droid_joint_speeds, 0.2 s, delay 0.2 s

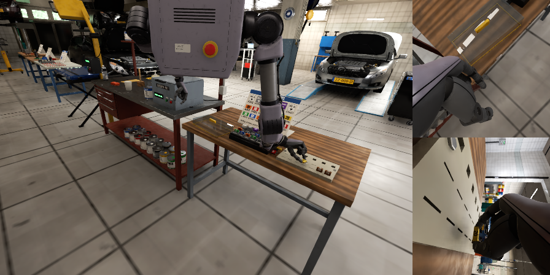R joints -5 13 56 -56 -74 67, 251 -558 46, -58 -55 -60, 59 -79 15, 11, tips 12 28 124, 22 65 125, 5 43 70, -11 40 62, -27 38 56. L joints 55 -1 32 6 -90 -46, 598 259 217, -46 34 -82, -51 65 56, 24, tips 15 -20 124, 23 -73 125, 5 -44 74, -11 -40 66, -27 -38 59. Torso joints 664. Base. Camera -737 -139 631, 88 12 -46, 15 -99 4

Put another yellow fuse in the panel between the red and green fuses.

[-0.15, -0.10, 0.65, 0.28, -0.19, 0.90, 1.00, -0.005, 0.009, -0.004, 0.000, -0.009, -0.003, 0.000, 0.000, -0.005, 0.000, 0.005, -0.008, 0.000, 0.005, -0.007, 0.00, 0.00, 0.01, 0.00, 0.00, 0.00, 0.75, 0.000, 0.000, 0.000, 0.000, 0.000, 0.000, 0.000, 0.000, 0.000, 0.000, 0.000, 0.000, 0.000, 0.000, 0.000, 0.000, 0.000, 0.000, 0.00]
